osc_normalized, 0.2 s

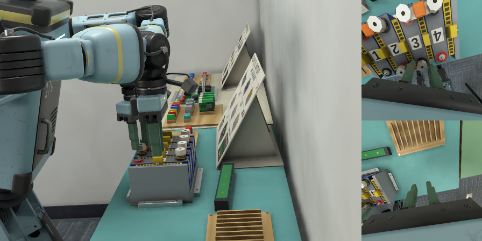R 376 -330 207, 0 -2 -100, -10 -99 2, 24. L 316 -39 133, 0 0 -100, -59 -81 0, 33. Base. Camera 440 -1474 572, -1 97 -26, 100 -1 -9

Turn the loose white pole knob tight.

[0.000, 0.000, 0.000, 0.000, 0.000, 0.000, 0.56, 0.004, -0.003, -0.003, 0.001, 0.001, 0.652, 0.39, 0.000, 0.000, 0.000]
